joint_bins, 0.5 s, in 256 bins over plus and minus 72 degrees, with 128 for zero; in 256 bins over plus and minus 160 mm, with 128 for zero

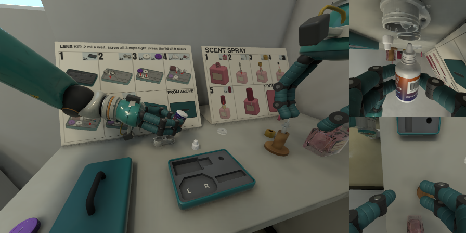R joints 102 100 -87 142 96 -75 60, 313 -289 131, -1 0 -100, 100 6 -1, 32, tips 0 -25 145, 12 24 147, -12 24 147. L joints 108 35 -127 83 -127 -46 121, 467 -95 66, -13 -95 -27, 99 -14 0, 26, tips 0 21 145, 12 -21 146, -12 -21 147. Torso joints 445. Base. Head -14 26. Camera 194 -23 216, 87 -22 -44, -25 -97 0

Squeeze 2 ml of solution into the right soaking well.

128 128 128 128 128 128 128 65 128 128 128 128 128 128 128 128 128 128 128 128 128 128 128 128 23 128 129 128 128 128 128 128 128 127 128 128 128 128 128 128
